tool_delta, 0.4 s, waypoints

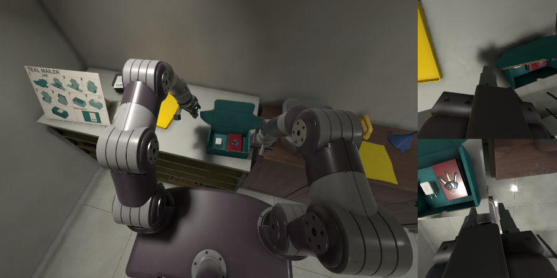R 229 699 362, 4 99 14, 98 -1 -18, 48. L -70 668 544, 23 96 16, 79 -9 -61, 0. Base. Head 9 59. Camera 1677, 0 86 51, 100 0 0

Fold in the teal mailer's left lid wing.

R494428532501501502500 L508499501499503507501 B500500500 E499499
